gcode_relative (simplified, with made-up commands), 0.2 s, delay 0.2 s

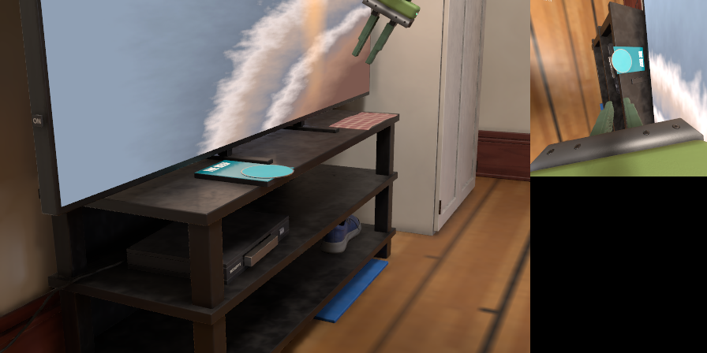R 115 660 788, -6 48 -88, -9 87 48, 24. Camera -1323 147 911, 85 45 -25, 47 -88 -2

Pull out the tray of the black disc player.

G91 G1 X-24.7 Y7.5 Z9.1 A2.9 B-0.1 C0.5 S23.5
